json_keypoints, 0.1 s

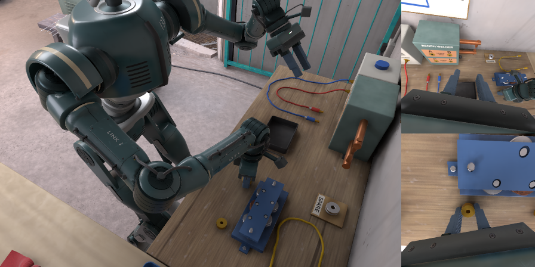R 431 2 16, 0 0 -100, 27 -96 0, 28. L 461 250 280, 69 -14 -71, -20 -98 0, 38. Base. Camera 596 -517 768, -37 59 -72, 86 52 -2
{"right": {"points": [431.1, 1.6, 136.0, 424.9, 25.0, 16.0, 438.0, -21.5, 16.0]}, "left": {"points": [378.2, 266.5, 365.4, 455.1, 221.7, 279.8, 466.7, 278.3, 280.1]}, "base": [0.0, 0.0, 0.000]}

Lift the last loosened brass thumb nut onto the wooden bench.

{"right": {"points": [432.1, 0.6, 135.0, 420.9, 41.3, 15.0, 443.8, -39.8, 15.0]}, "left": {"points": [378.5, 266.5, 365.2, 455.3, 221.7, 279.6, 466.9, 278.3, 279.9]}, "base": [-0.1, 0.0, 0.000]}
